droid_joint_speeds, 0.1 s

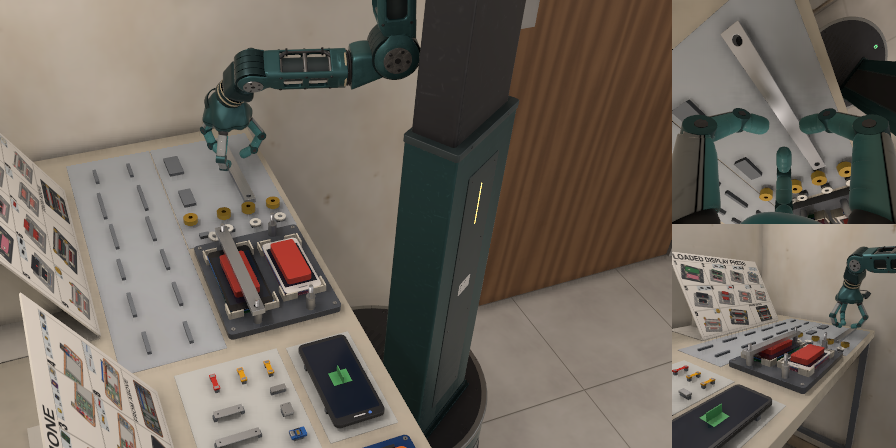R joints -42 -12 102 -30 -63 -128, 314 146 31, 0 0 -100, -100 4 0, 38, tips 0 -27 137, 24 14 136, -24 14 136. Torso joints 825. Base. Camera -661 1200 1030, 43 -64 -63, -82 -58 3

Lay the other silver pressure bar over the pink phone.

[0.01, 0.01, -0.15, -0.03, 0.13, 0.08, 0.74, 0.000, 0.000, 0.000, 0.000, 0.000, 0.000, 0.000, 0.000, 0.000, 0.000, 0.000, 0.000, 0.00]
